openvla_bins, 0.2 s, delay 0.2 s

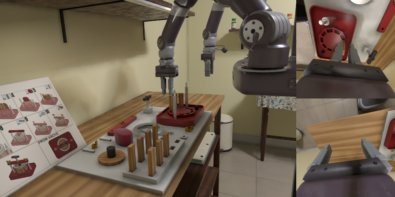R 362 -151 1349, 5 97 24, -42 24 -88, 94. L 90 -31 1062, 5 97 24, -90 -6 42, 22. Base. Camera 1222, -5 -97 -24

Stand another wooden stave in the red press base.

128 128 128 128 128 128 255 114 140 93 128 128 128 80 128 128 128
